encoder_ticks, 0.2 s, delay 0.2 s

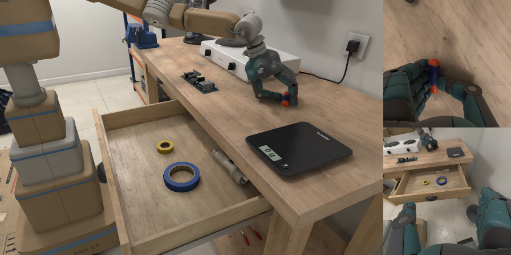R joints 52 12 66 69 -94 34, 654 8 332, 3 82 -57, 99 -9 -9, 156, tips 0 -96 181, 43 93 184, 14 93 184, -14 93 184, -43 93 184. L joints 34 59 33 -140 61 -161, 530 842 164, 27 37 -89, -53 -72 -45, 18, tips 0 -12 165, 43 -56 186, 14 -56 186, -14 -56 186, -43 -56 186. Torso joints 540. Camera 1160 247 564, -78 33 -54, 40 92 -1
2644,2185,2797,2834,978,2434,156,0,-96,181,43,93,184,14,93,184,-14,93,184,-43,93,184,2433,2723,2427,460,2747,220,18,0,-12,165,43,-56,186,14,-56,186,-14,-56,186,-43,-56,186,540

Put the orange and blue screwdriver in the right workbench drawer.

2644,2184,2795,2834,978,2434,156,0,-96,181,43,93,184,14,93,184,-14,93,184,-43,93,184,2435,2723,2424,459,2746,219,0,0,-19,161,43,-35,185,14,-35,185,-14,-35,185,-43,-35,185,540
